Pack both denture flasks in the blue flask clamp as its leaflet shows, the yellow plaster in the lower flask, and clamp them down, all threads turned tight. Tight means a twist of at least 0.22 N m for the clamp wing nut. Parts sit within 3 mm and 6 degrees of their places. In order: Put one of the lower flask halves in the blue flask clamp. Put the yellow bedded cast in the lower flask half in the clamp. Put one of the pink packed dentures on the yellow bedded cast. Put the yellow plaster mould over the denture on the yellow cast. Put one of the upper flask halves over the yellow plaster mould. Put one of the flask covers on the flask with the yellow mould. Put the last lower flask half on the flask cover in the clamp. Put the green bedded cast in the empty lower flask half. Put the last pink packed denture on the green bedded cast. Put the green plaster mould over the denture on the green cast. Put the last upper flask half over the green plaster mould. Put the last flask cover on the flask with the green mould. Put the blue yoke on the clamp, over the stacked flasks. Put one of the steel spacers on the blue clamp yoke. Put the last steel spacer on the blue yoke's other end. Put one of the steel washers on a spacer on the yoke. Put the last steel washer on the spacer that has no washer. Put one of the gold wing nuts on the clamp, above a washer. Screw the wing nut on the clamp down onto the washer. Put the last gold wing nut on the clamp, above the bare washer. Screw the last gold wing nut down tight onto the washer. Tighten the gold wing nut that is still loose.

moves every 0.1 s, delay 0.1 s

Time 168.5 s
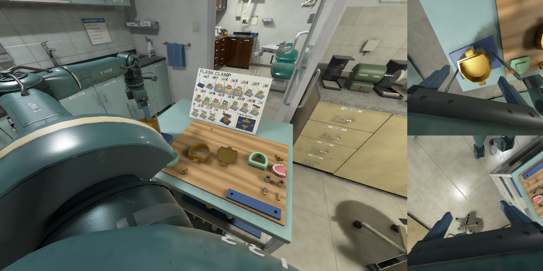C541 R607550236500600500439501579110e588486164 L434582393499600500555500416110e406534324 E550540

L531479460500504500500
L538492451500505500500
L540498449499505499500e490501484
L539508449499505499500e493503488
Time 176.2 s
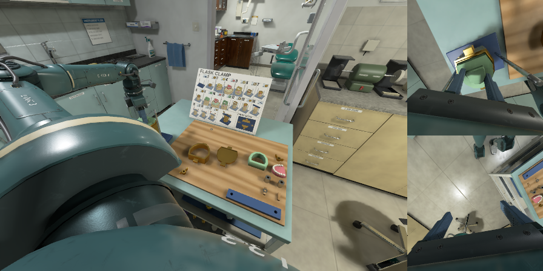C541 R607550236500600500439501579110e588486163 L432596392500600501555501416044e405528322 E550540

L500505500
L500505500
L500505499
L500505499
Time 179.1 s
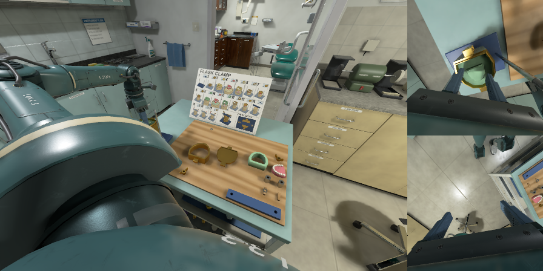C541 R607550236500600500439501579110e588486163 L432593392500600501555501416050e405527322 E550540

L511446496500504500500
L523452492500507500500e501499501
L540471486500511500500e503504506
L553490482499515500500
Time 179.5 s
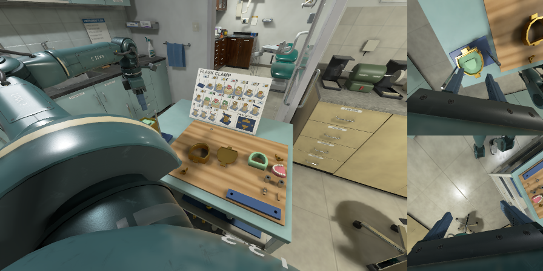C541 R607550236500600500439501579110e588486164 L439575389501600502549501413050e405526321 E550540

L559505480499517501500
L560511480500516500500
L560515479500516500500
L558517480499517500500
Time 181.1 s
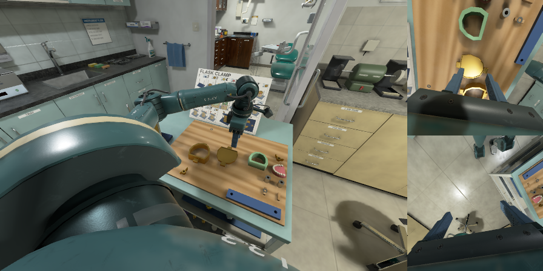C541 R607550236500600500439501579110e588486163 L540600352500600501453500412050e466559352 E550540

L557517480500516500500
L558517480500516500500
L558517481500516499500
L556517482500516499500
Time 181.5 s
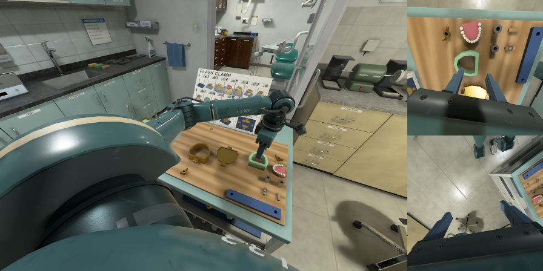C541 R607550236500600500439501579110e588486164 L564607343499600500433500425050e490563348 E550540

L547518484500514499500
L536518488500510499500
L520515494500505499500
L507511498500502499500
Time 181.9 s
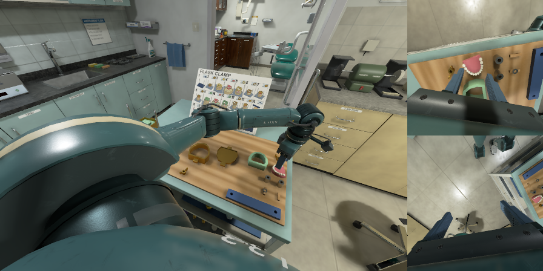C541 R607550236500600500439501579110e588486164 L580614338500600500423500436050e505564341 E550540

hold
L500502501
hold
hold
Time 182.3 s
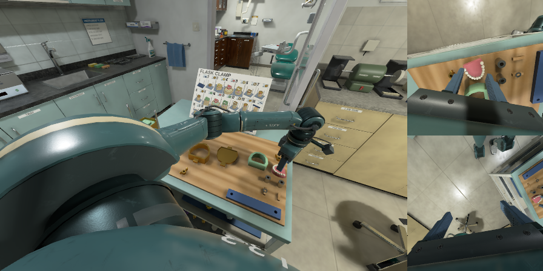C541 R607550236500600500439500579110e588486163 L580615338500600500422500437050e505565340 E550540

hold
L500502502500499500520
L500504503
L500510503
L501515502
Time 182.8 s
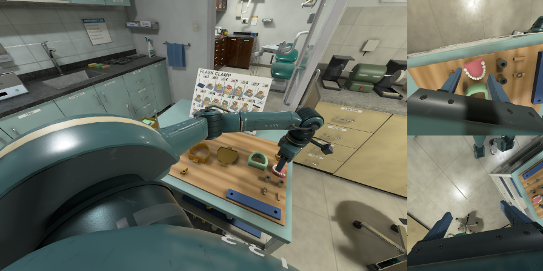C541 R607550236500600500439500579110e588486163 L580617339500600500423500436068e505566340 E550540

L500518501
L500516500
L500512500
L500507500500499500500
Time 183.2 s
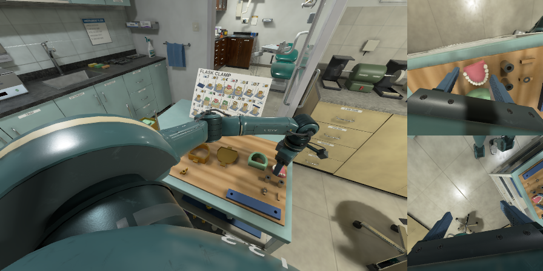C541 R607550236500600500439500579110e588486163 L580623339500600500423500436070e505568339 E550540

hold
L500500500500500500500
L500500500
hold
L500500500500500500483
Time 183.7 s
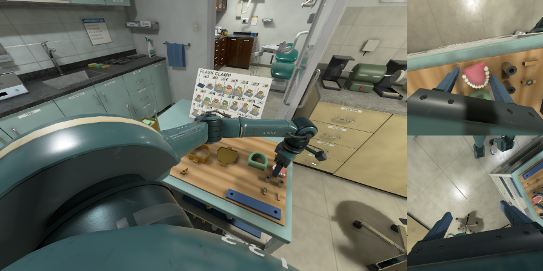C541 R607550236500600500439500579110e588486163 L580625339500600500423500436070e505569339 E550540

hold
hold
hold
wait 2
L500493500
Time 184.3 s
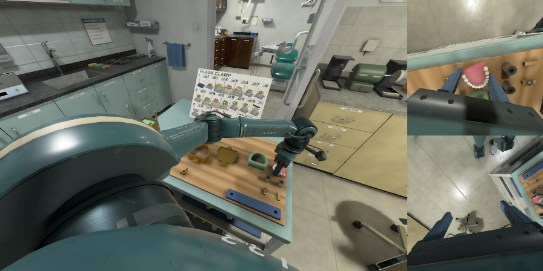C541 R607550236500600500439501579110e588486163 L580625339500600500423500436058e505569339 E550540

L499485500
L493472503500498500500
L483464506500495500500
L467466511500491500500
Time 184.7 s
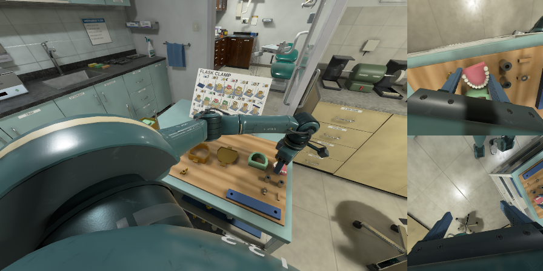C541 R607550236500600500439500579110e588486164 L578616340500600500425501434058e501565342 E550540

L451474516500487501500
L443481519499484501500
L442482520499483501500
L441482520499484501500
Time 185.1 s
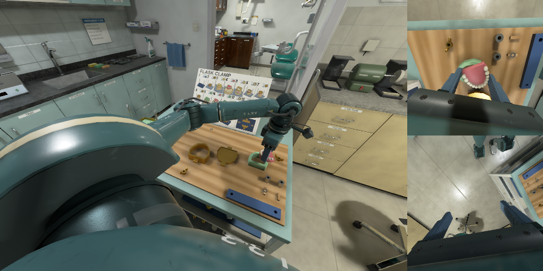C541 R607550236500600500439500579110e588486163 L558605347501600500439501421058e481562350 E550540

L441483519500484501500
L441483519500484501500
L442482520500483500500
L442482520499483500500
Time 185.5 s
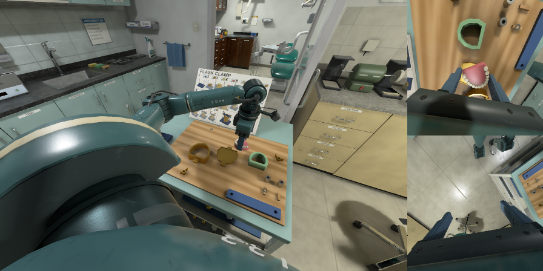C541 R607550236500600500439500579110e588486163 L534598356500600501459501409058e456556352 E550540

L441483520499484501500
L441483520500484501500
L442482520500484501500
L443482519500484500500
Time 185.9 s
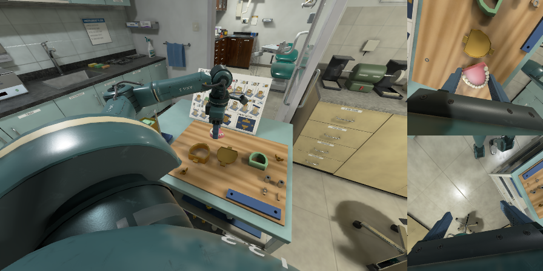C541 R607550236500600500439500579110e588486163 L512591364500600500479500402058e439549349 E550540

L442482520500484500500
L442482520500484500500
L443482520500484501500
L443482520500484501500
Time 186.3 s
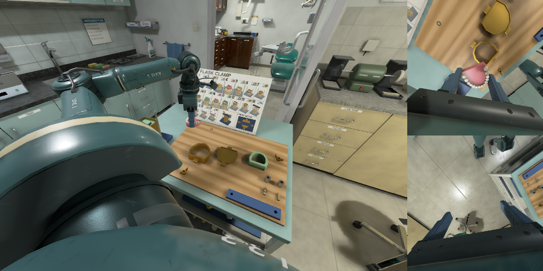C541 R607550236500600500439500579110e588486163 L487583372500600500503500400058e420538339 E550540

L442482520500484500500
L442482519500484500500e481487477
L442483519500483501500
L442486520500483501500
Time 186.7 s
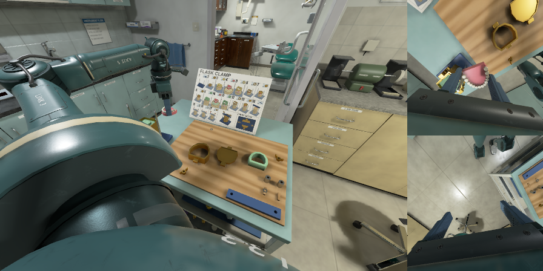C541 R607550236500600500439500579110e588486164 L460575382501600500530500405058e409529326 E550540

L442492520501484501500
L447506518501486500500
L457520515500488500500
L475535509500493501500
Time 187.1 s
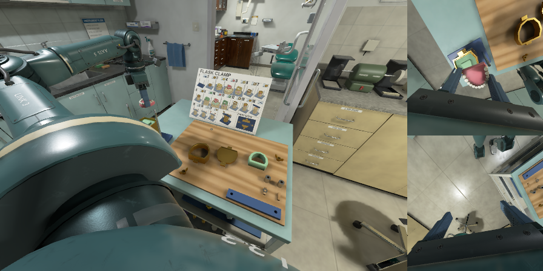C541 R607550236500600500439500579110e588486164 L437574390501600500550500414058e406526322 E550540

L491543504
L499541501e499506500
L501533500
L501521500
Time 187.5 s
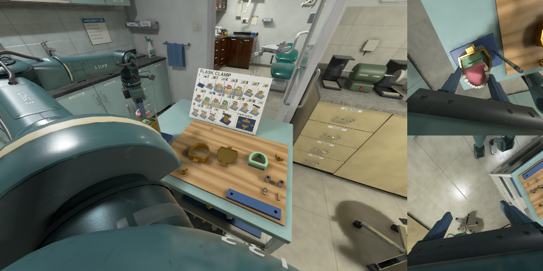C541 R607550236500600500439500579110e588486163 L432589392499600500554501416058e406527322 E550540

L500511499
L500504499
L500501500500499500500
hold
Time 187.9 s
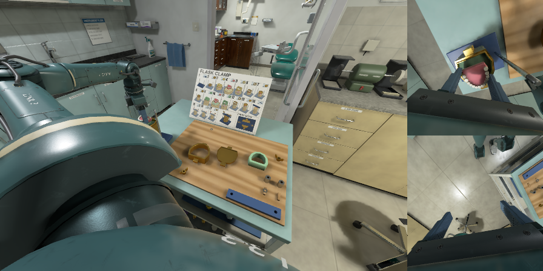C541 R607550236500600500439500579110e588486163 L432595392500600501554501416058e406528323 E550540

hold
hold
L500501500
L500504500500499499500
L500506500
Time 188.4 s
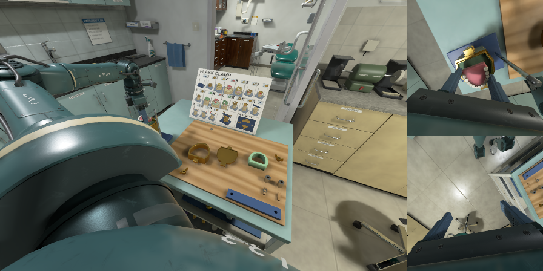C541 R607550236500600500439500579110e588486164 L432595392500600500554501416058e406528323 E550540

L500506500
L500505500
L500504500
L500503500
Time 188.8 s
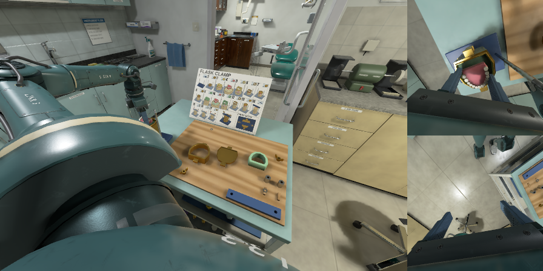C541 R607550236500600500439501579110e588486163 L432598392500600500555500417058e406528323 E550540

L500503500
hold
hold
hold
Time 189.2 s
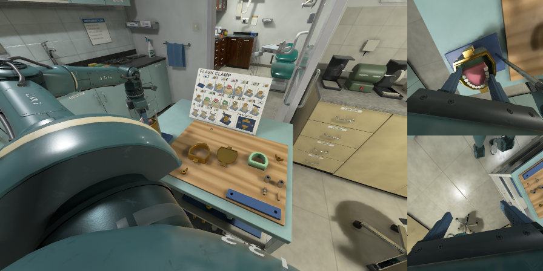C541 R607550236500600500439500579110e588486164 L432599392500600500555500417058e406528323 E550540

L500500500500499500512
hold
L500500501500500500500
hold
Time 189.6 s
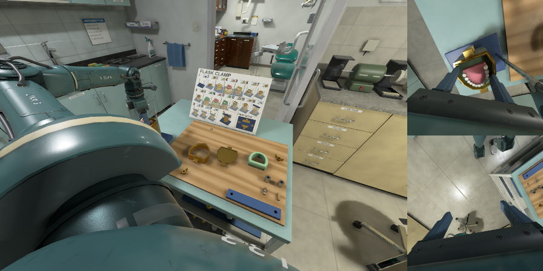C541 R607550236500600500439500579110e588486164 L432599392500600500556500417071e406528323 E550540

hold
hold
L500492500
L500481500
L500465499
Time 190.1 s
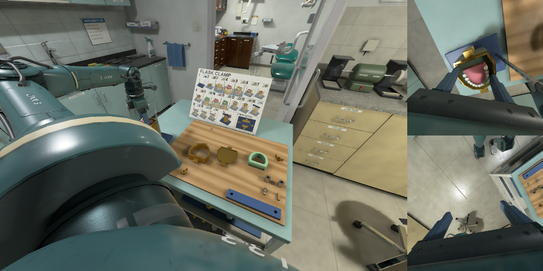C541 R607550236500600500439501579110e588486163 L432596392500600500556500417070e406528323 E550540

L502453499
L512451496e500499500
L524457492500501500500
L540474488
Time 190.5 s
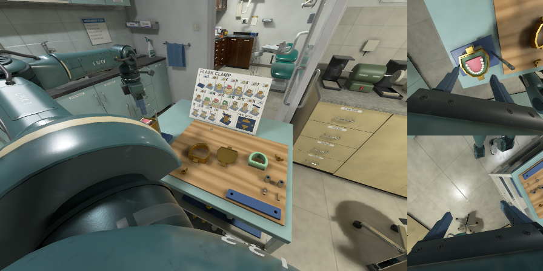C541 R607550236500600500439501579110e588486164 L436578391501600501556500417070e406527322 E550540

L552492484499501500500
L557506482499501500500
L556513482499502500500
L555516483
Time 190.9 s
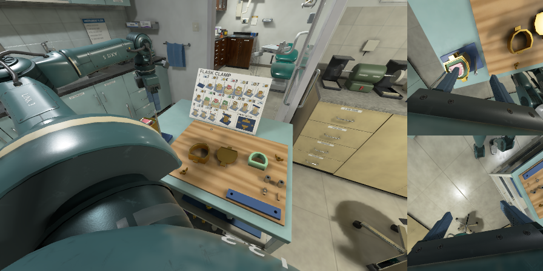C541 R607550236500600500439501579110e588486163 L457575384500600501554501416070e410529328 E550540

L554518483
L554519483500501499500
L554520482500502499500
L555519483500502500500
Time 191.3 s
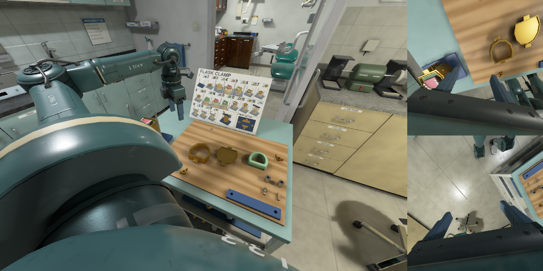C541 R607550236500600500439501579110e588486164 L480583376500600500553500415070e418536337 E550540

L555519483
L554519483500501500500
L554519483500502499500e540525521
L554519483e542523518
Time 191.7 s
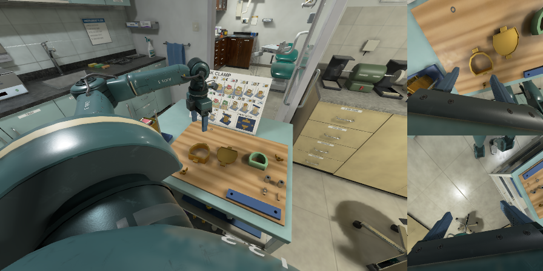C541 R607550236500600500439501579110e588486163 L503591369500600500551500414070e434548347 E550540

L554518483500501500500
L554519483500501500500
L554519483500502500500
L554519483
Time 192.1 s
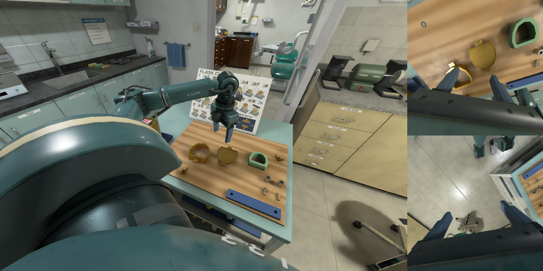C541 R607550236500600500439501579110e588486163 L523598362499600500549500413070e450555351 E550540

L554519483500501499500
L554519483500501499500
L552519484500502499500
L544519486
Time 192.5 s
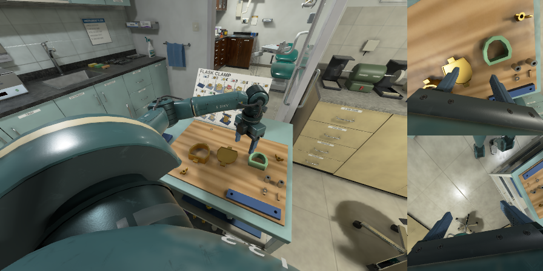C541 R607550236500600500439501579110e588486163 L549607353500600500547500412070e477564350 E550540

L533519489
L518515494
L507510498
L501505500
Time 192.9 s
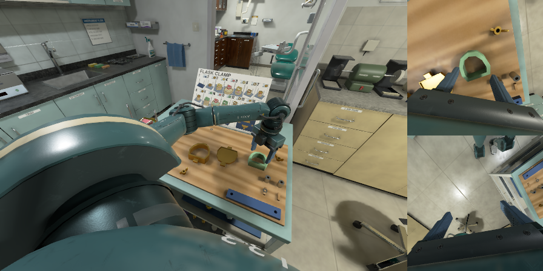C541 R607550236500600500439501579110e588486164 L561614349500600500546500411070e486567348 E550540

hold
hold
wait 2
L499502501500500500525
L499505501
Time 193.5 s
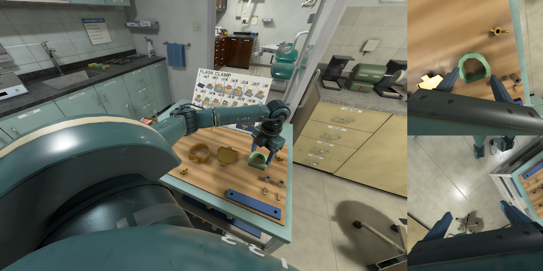C541 R607550236500600500439500579110e588486163 L561615349500600500546500411070e486567348 E550540

L499510500
L499513500
L500515500
L500515500
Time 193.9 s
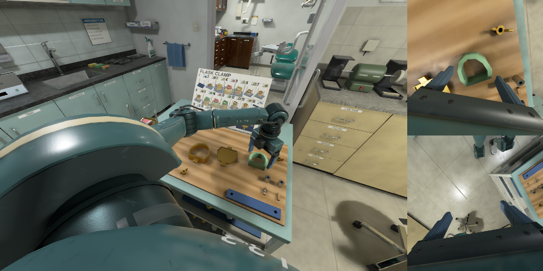C541 R607550236500600500439500579110e588486163 L560619349500600500546500411095e485569347 E550540

L500511500
L500506500
hold
hold
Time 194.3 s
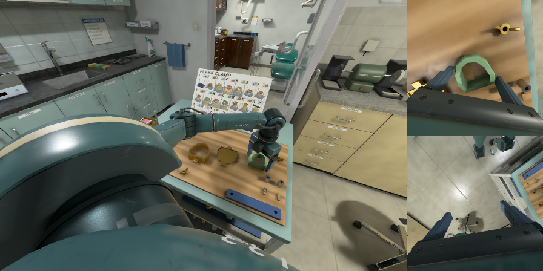C541 R607550236500600500439500579110e588486163 L560623349500600500546500411095e485570346 E550540

hold
L500500500500500500481
hold
hold
hold
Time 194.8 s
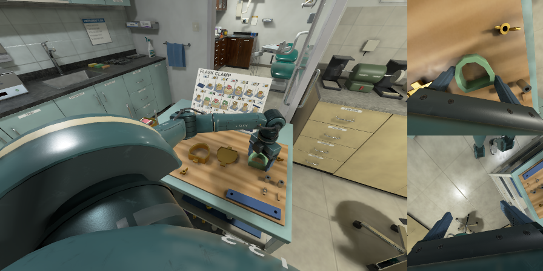C541 R607550236500600500439500579110e588486163 L560623349500600500546500411084e485570346 E550540

hold
hold
L500500500500500500504
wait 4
L500494500
L499485500500499500500
L495472502500496500500
